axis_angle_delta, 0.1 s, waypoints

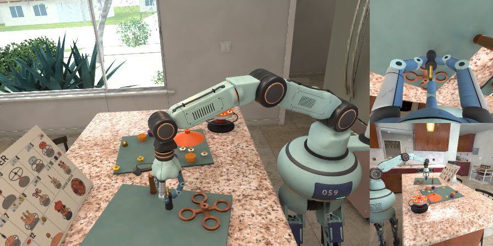R 256 -632 1003, 1 -2 -100, -97 23 -1, 18, tips 0 -18 145, 14 8 144, -14 8 145. Base. Camera 962 -527 1590, -91 -4 -42, -2 100 -6

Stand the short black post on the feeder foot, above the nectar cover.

position: -4.0 1.4 3.0; rotation: 0.01 0.04 1.00 13.0; gripper: 0.3; thumb: 0.0 1.2 -0.6; index: -1.5 -0.9 -0.9; middle: 1.5 -0.8 -0.9
base: 0.0 0.0 0.0
